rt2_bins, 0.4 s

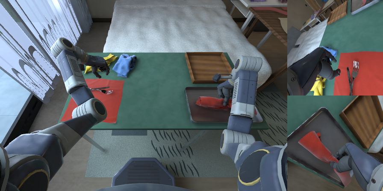R 416 -420 875, -57 -18 -80, 82 0 -58, 0, tips 16 35 125, 23 49 125, 4 50 126, -13 47 122, -27 49 109. L 576 228 912, 0 0 -100, -53 85 0, 14, tips 15 -26 124, 15 -68 125, 6 -44 74, -10 -40 66, -22 -39 59. Base. Head 0 57. Camera 73 -1 1452, 56 0 -83, 0 -100 0

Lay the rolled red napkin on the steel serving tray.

0 136 128 116 134 125 124 255 128 128 128 128 128 128 128 128 128 128 128 128 128 128 128 128 128 128 128 128 128 216 128 128 128 128 128 128 128 128 128 128 128 128 128 128 128 128 128 128 128 128
